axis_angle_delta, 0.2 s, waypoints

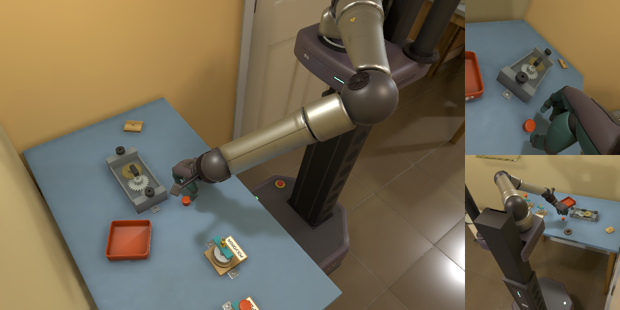R 538 -34 61, 0 0 -100, 10 -100 0, 26, tips 15 19 124, 15 75 126, 6 44 74, -10 40 66, -21 40 60. Base. Camera 834 506 899, -43 -51 -74, -80 59 6

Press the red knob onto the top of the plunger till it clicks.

position: 0.1 0.1 -2.4; rotation: 0.60 -0.15 -0.78 0.5; gripper: 2.1; thumb: 0.0 0.2 0.0; index: 0.0 -0.2 0.0; middle: 0.0 0.0 0.0; ring: 0.0 0.0 -0.1; little: 0.0 -0.1 0.0
base: 0.0 0.0 0.0
